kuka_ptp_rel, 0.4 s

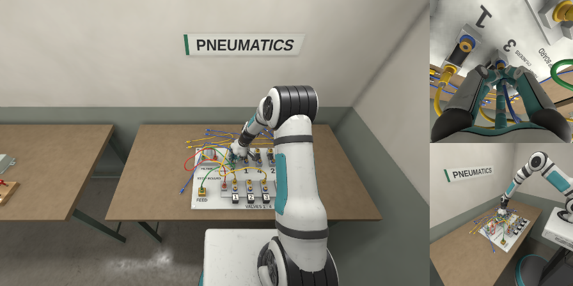R joints -2 49 100 26 30 -101, 608 76 91, 6 22 -97, 17 96 23, 8, tips 0 -7 143, 9 -2 145, 10 10 145, -10 10 144, -9 -2 145. Torso joints 842. Base. Camera 19 187 933, 64 0 -77, 0 -100 0

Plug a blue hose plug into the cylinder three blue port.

PTP_REL {A1 0.03, A2 0.24, A3 -0.15, A4 0.05, A5 -0.04, A6 -0.09}
GRIP(11.6)
